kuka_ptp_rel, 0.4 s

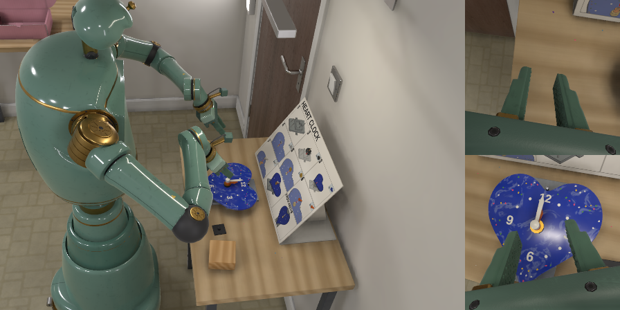R joints 69 44 -84 133 63 -94 -86, 426 -101 154, 53 23 -82, 40 -92 0, 50. L joints 47 44 -66 122 56 -97 -89, 465 166 91, 54 -6 -84, -12 -99 0, 26. Torso joints 367. Base. Camera 185 -1157 1252, 17 70 -69, 98 -17 7

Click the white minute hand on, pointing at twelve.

END
